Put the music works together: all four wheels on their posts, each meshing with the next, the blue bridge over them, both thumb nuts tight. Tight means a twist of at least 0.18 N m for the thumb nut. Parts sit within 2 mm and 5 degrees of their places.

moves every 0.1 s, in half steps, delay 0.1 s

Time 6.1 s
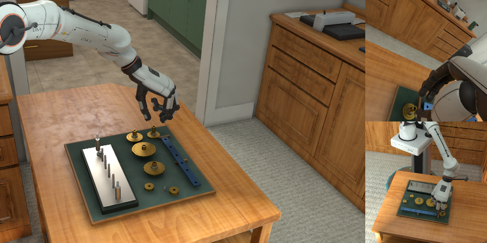C532 R490673535499600499599501516027t522543677i533590678m509591678r486557594l469556585e415569439

hold
hold
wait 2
R499494496
hold
R499496496
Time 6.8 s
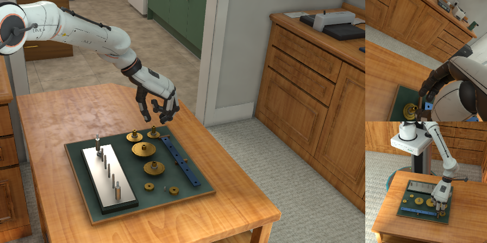C532 R490674535500600500599500516027t522543677i533590678m509591678r486557594l469556585e415569439

hold
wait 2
R493500498500498500500
R489502499
R489502499
R489504499
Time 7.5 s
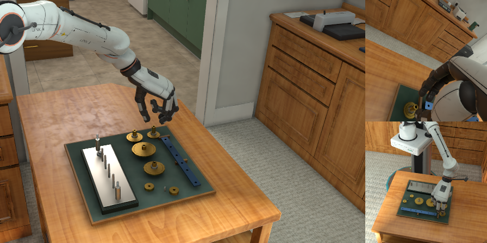C532 R489674535500600500599500517027t522543677i533590678m509591678r486557594l469556585e415569439

R493506498500498500500
R497508499
R499508498
R499508498
R499506498
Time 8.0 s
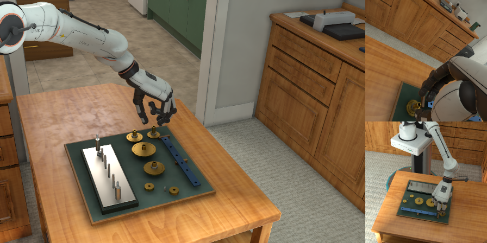C532 R488676535500600500598500518027t522543677i533590678m509591678r486557594l469556585e414569439

R499508498
R499508496
R499508496
R499508498
R497508499
